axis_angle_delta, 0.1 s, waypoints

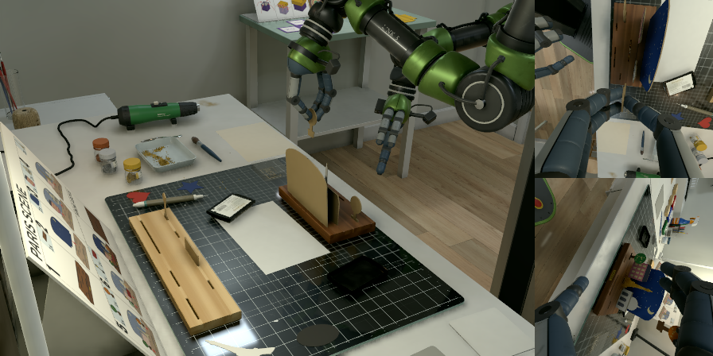R 261 -39 102, 30 78 -54, 6 55 83, 99, tips 0 -59 146, 12 57 146, -12 57 147. L 419 -15 204, -6 -3 -100, 87 48 -7, 0, tips 0 7 145, 12 -8 146, -12 -8 146. Base. Camera 466 1067 634, 3 -88 -47, -100 -4 0

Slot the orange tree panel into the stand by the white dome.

right position: 0.0 0.1 0.0; rotation: 0.94 -0.31 0.14 0.4; gripper: 10.0; thumb: 0.0 0.0 0.0; index: 0.0 0.0 0.0; middle: 0.0 0.0 0.0
left position: -1.0 -1.9 -11.0; rotation: -0.72 0.69 0.00 1.3; thumb: 0.0 -0.7 -0.3; index: 0.0 0.5 -0.2; middle: 0.0 0.6 -0.2
base: 0.0 0.0 0.0
